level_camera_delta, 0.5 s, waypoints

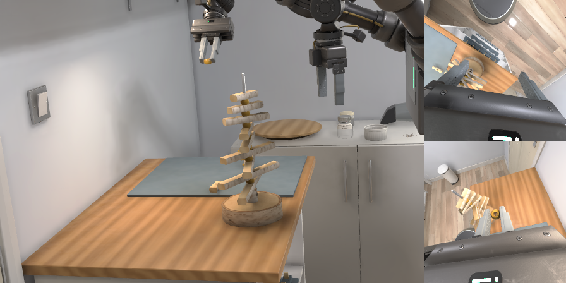R -28 202 1749, -20 70 -68, -96 0 28, 20. L 259 289 1523, 0 100 1, 15 1 -99, 110. Base. Camera 611, -2 24 97, 100 8 0

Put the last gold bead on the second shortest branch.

R571497408500501500480 L500500501 B500500500
